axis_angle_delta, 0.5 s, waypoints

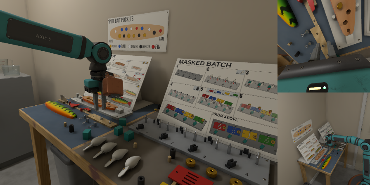R 408 -551 59, 1 0 -100, 54 -84 0, 23. Base. Camera -267 -637 300, 96 -11 -26, -11 -99 3

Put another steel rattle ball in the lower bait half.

position: -2.5 -0.7 -1.7; rotation: -0.25 0.30 -0.92 1.7
base: 0.0 0.0 0.0
